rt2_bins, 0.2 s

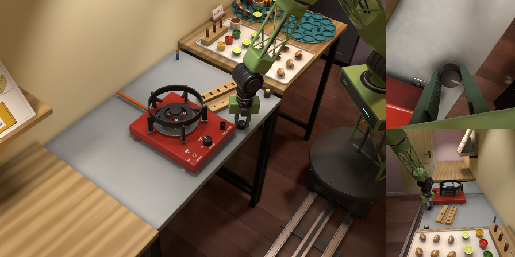R 738 158 825, 0 1 -100, -99 16 0, 33. Base. Camera 1143 1233 1998, -13 -68 -72, -98 19 0

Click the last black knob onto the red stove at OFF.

0 128 128 128 128 128 128 196 128 128 128
